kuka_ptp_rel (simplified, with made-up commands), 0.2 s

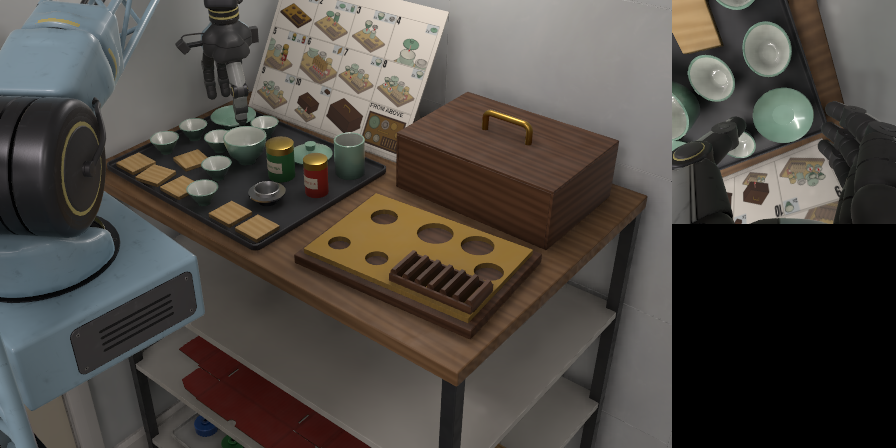R joints -39 73 6 47 -6 59 -23, 743 609 64, 1 2 -100, 39 92 2, 105, tips 0 -65 176, 30 63 178, 0 63 178, -30 63 178. Torso joints 633. Base. Camera -198 -745 838, 56 62 -56, 73 -68 -3

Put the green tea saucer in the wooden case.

PTP_REL {A1 -0.09, A2 0.69, A3 -0.09, A4 0.51, A5 0.08, A6 -1.64, A7 0.58}
GRIP(105.1)
